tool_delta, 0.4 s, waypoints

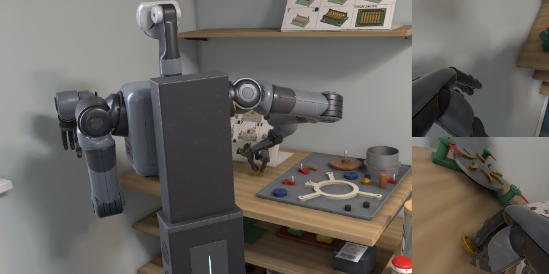R 170 701 1862, -5 100 1, -91 -5 42, 9, tips 17 33 124, 25 59 124, 6 59 124, -13 41 57. L -488 502 1628, 0 100 0, 35 0 -94, 96, tips 17 13 122, 29 -106 123, 6 -107 125, -18 -107 121. Base. Camera 1530, -2 29 96, 100 7 0

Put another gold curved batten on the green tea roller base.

R530624455500498549491t501509497i500495499m500496498r500502499 L500500500 B500500500
